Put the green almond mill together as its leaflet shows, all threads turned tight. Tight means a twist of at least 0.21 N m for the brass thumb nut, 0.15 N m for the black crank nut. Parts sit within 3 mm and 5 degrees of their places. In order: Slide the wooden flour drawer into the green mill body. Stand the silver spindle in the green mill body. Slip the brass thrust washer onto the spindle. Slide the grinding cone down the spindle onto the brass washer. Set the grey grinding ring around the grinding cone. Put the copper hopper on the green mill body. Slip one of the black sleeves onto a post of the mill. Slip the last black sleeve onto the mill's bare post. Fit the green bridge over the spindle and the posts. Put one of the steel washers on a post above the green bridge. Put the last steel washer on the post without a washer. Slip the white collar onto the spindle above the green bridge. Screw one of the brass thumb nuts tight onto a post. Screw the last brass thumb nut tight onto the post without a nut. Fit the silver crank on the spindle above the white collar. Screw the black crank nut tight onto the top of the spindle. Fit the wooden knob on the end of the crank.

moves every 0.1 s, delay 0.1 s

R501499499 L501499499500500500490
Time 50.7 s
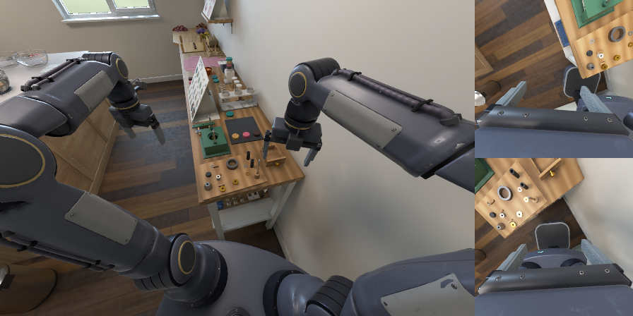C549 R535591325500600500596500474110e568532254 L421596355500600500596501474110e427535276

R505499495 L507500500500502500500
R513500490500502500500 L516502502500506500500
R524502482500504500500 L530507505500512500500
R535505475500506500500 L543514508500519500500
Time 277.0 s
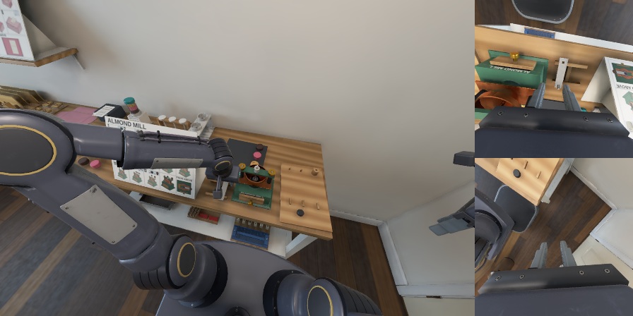C549 R616596276500600500591500542026e572537211 L488638334505597522402500521036e428537289

L491523511501502500500
L495516505501501500500
L498508502
hold
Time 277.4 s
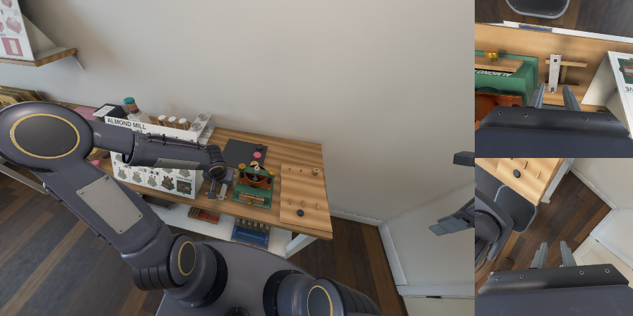C549 R616596276500600500591500542026e572537211 L485647339506597523403500524036e428540296

hold
L500499499
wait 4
L500511500e499506512
L501523500e502510524
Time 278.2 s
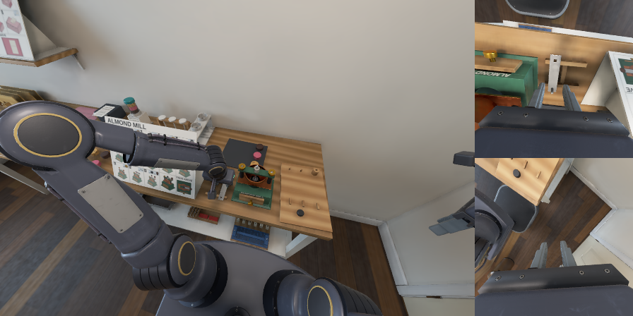C549 R616596276500600500591500542026e572537211 L485647339506597523403500524036e428540297

L501530500
L500527500
L499517499
hold
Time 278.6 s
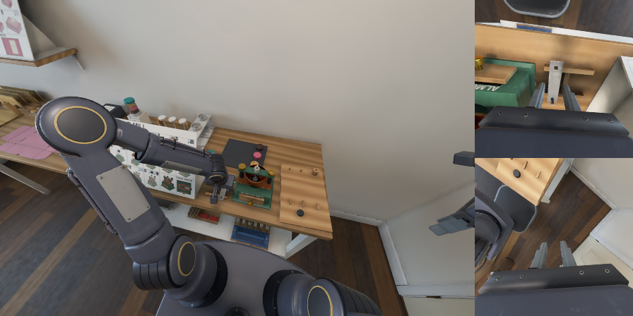C549 R616596276500600500591500542026e572537211 L485658339506597523403500524036e430545307

L499500499
L500499499501501500464
hold
hold
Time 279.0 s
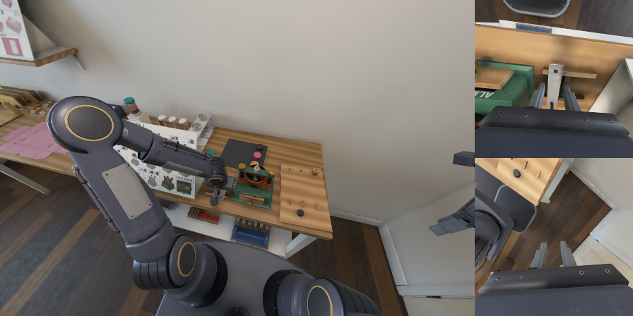C549 R616596276500600500591500542026e572537211 L485659339506597523403500524036e431545309

hold
hold
L499500499
hold
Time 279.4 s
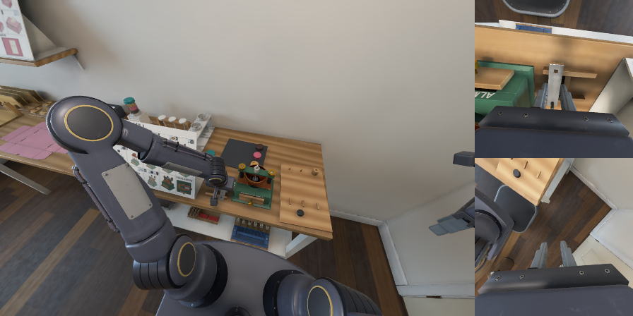C549 R616596276500600500591500542026e572537211 L485659339506597524403500525024e431545309

hold
L499489499500499499500
L500477500500498499500
L502462500500494500500
L505452499500490500500
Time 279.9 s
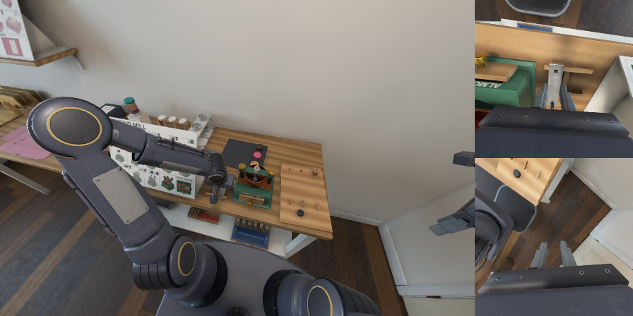C549 R616596276500600500591500542026e572537211 L485655339506597524403501524023e429543304

L508443499500481500500
L510442499500473500500
L512445499500467500500
L512448500500463500500
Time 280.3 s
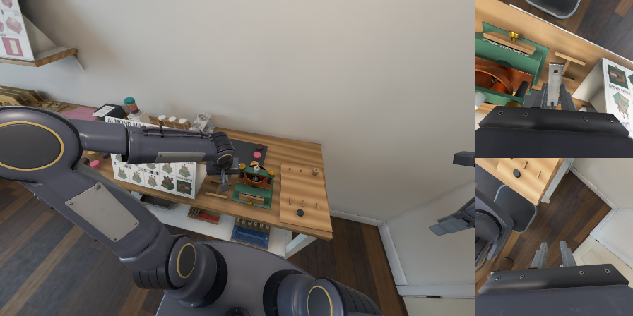C549 R616596276500600500591500542026e572537211 L488631339498597525400500492023e429538291

L511461499500462500500
L510474499500462500500
L509486499500462501500
L509492499500461501500
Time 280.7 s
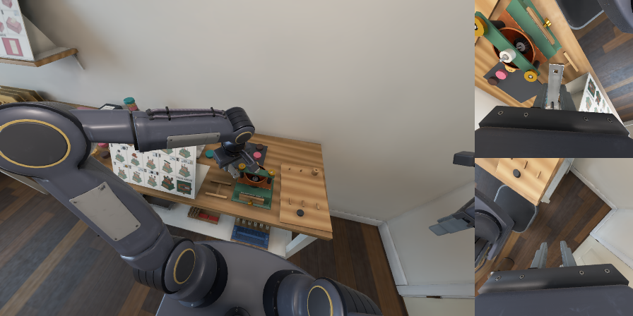C549 R616596276500600500591500542026e572537211 L493616339486597520419501442023e433537293

L510495498500460500500
L510497497500460500500
L509497497500460500500
L509497497500460500500
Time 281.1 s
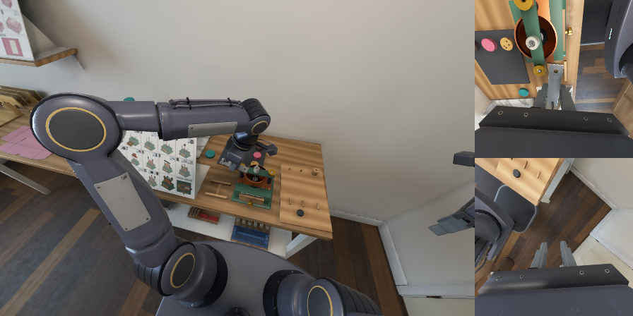C549 R616596276500600500591500542026e572537211 L497614338478597509464500407023e440538301

L510496497500461500500
L510496497500460501500
L510497497500460501500e510504510
L510497497501461500500
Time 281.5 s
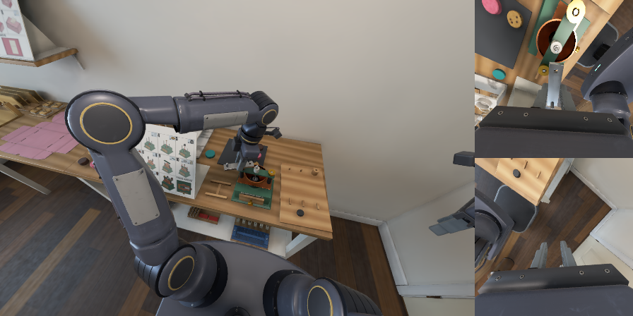C549 R616596276500600500591500542026e572537211 L502613337476597495520500402023e447540305

L511497497501460500500
L511496497500460500500
L511497498500461500500
L512497498500460500500
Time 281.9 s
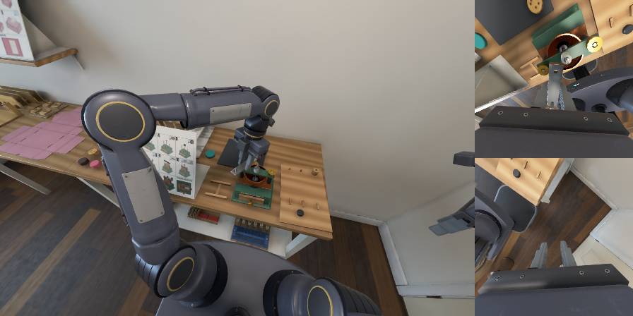C549 R616596276500600500591500542026e572537211 L506612336483597483571500429023e450541307

L512496498500460500500
L512496498500460500500
L512496499501460500500
L513496500501460500500
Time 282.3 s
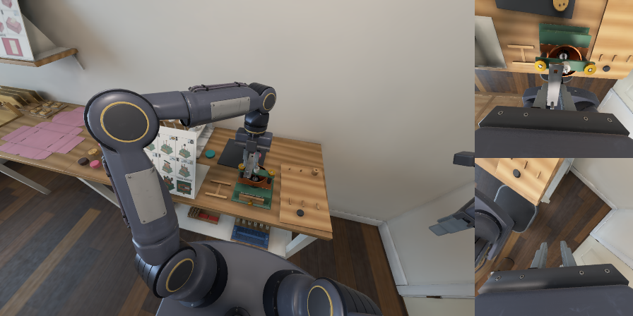C549 R616596276500600500591500542026e572537211 L511611335493597476596500472023e451540306

L513496500500460500500
L513496500500460500500
L513496500500461500500
L514496501500460500500
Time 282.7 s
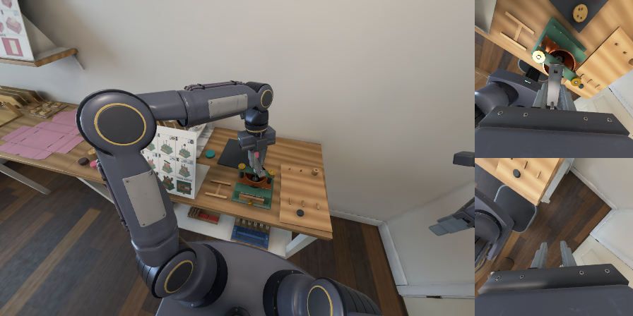C549 R616596276500600500591500542026e572537211 L518610336509597478593500536023e451538303

L514496501500461500500
L515495501500460500500
L514495501500464500500
L513497501500467500500
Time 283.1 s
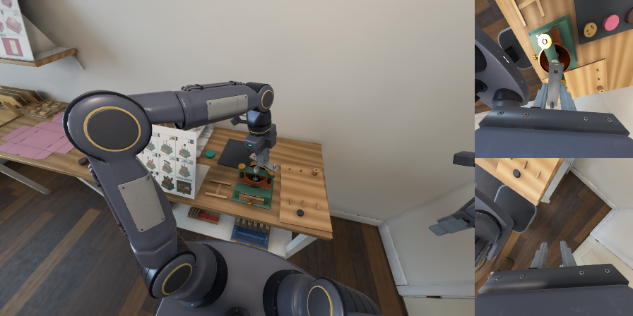C549 R616596276500600500591500542026e572537211 L524608336520597485560500580023e451536299

L510502501500474500500
L507507500500482500500
L504512500500489500500
L501512499501495500500
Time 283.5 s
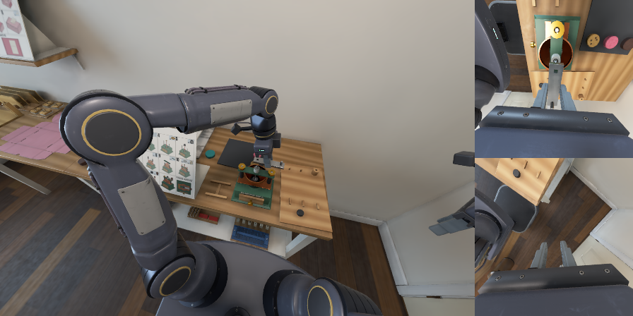C549 R616596276500600500591500542026e572537211 L528610337523597492529500596023e453535297

L499508499
L499502499
L499499499500500500500
hold
hold
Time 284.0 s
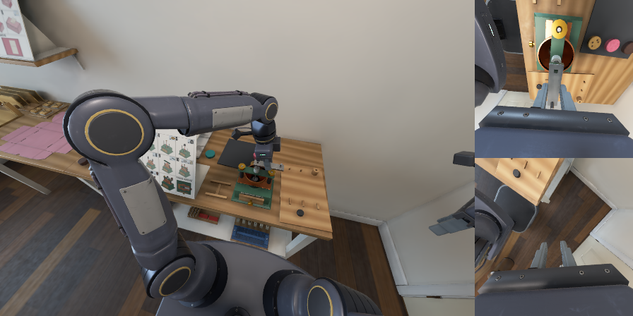C549 R616596276500600500591500542026e572537211 L529614337523597494527500596023e454535297

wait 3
L499502500
L499506500500500499500
L499508500
L499507499e498502504
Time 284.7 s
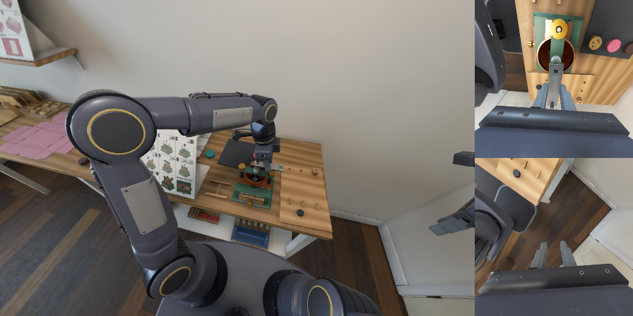C549 R616596276500600500591500542026e572537211 L529615337524597494527500596023e454536297

L499506499
L499506499
L499506499
L499505499
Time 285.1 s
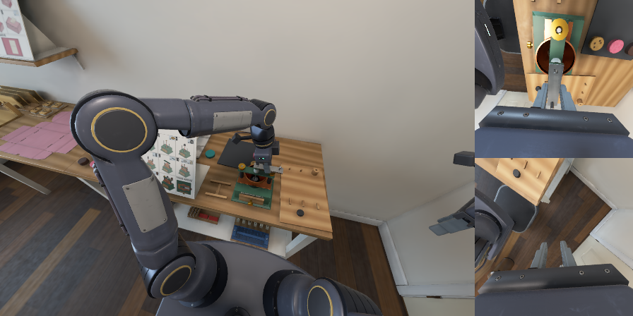C549 R616596276500600500591500542026e572537211 L529618337524597494527500596023e454536299

L499503499
hold
hold
L499500499500500500511
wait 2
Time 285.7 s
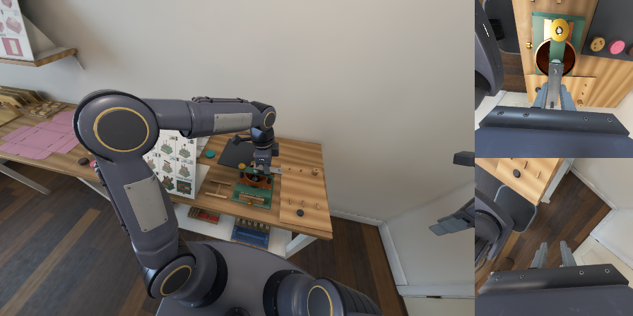C549 R616596276500600500591500542026e572537211 L529620337524597494527500596023e454536299

hold
hold
hold
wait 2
L499489498
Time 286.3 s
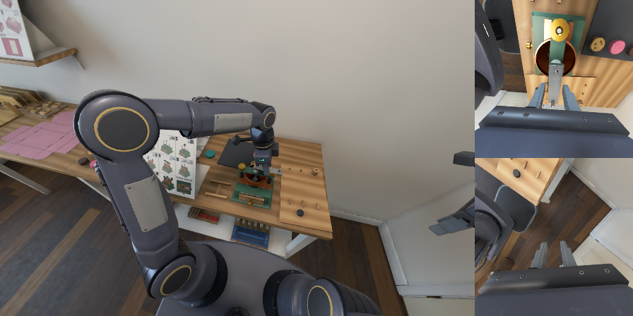C549 R616596276500600500591500542026e572537211 L529620337524597494527500596034e454536299

L500479496500501500505
L503473489501503500500
L505474481501506501500
L510486470501511502500
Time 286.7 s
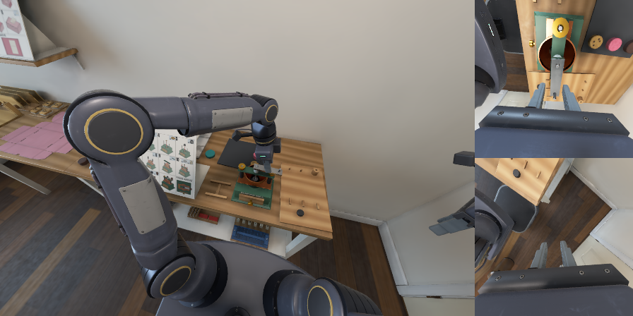C549 R616596276500600500591500542026e572537211 L529613335524597494528499596034e453535297

L514502462501517503500
L519520458502523505500
L522530460503528505500
L525537465504532505500
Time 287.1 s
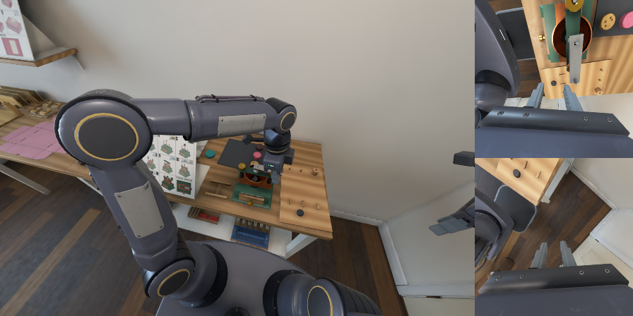C549 R616596276500600500591500542026e572537211 L534611323519598491545499589039e456535295

L528541471504535505500
L530542480505535505500
L532541488506534504500
L533539496506530503500
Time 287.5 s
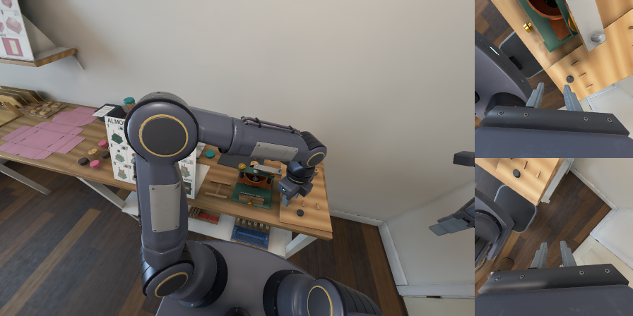C549 R616596276500600500591500542026e572537211 L546629309505600492584500554039e473539300

L531535502505524501500
L526530506504518500500
L520525507503513500500e524519511
L513519505502508500500
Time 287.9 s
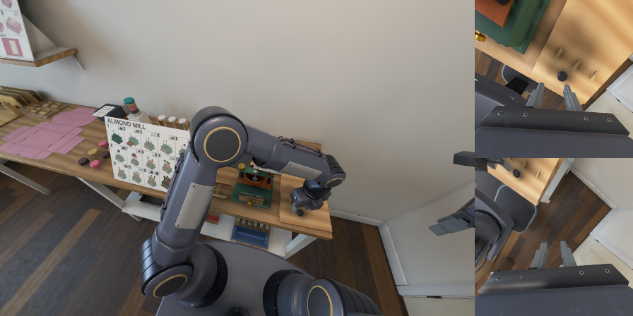C549 R616596276500600500591500542026e572537211 L559645309500600498598500519039e491548304

L507514503501504500500
L502507502
hold
hold
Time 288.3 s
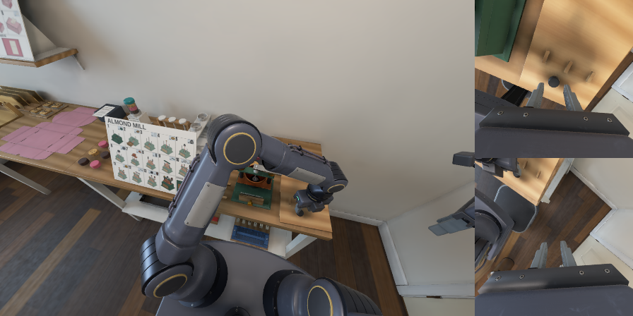C549 R616596276500600500591500542026e572537211 L564651310499600500599501511039e497553307

hold
hold
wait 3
L499507499
L499515499
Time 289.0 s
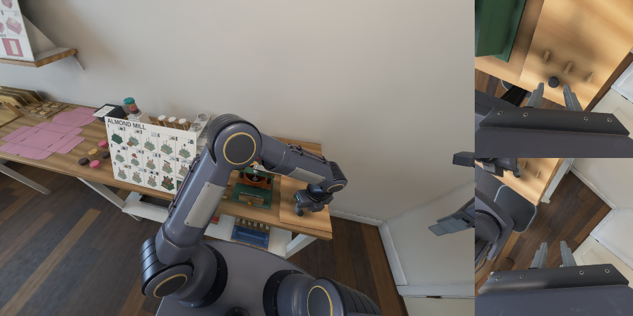C549 R616596276500600500591500542026e572537211 L564651310500600500599500512039e496553307

L498519499
L499518499500500499500
L499511499
hold
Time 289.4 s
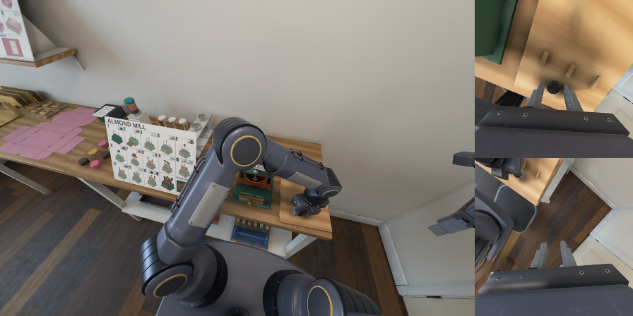C549 R616596276500600500591500542026e572537211 L564659310500600500599500512039e499556307

hold
L499499500500500500461
hold
hold
hold
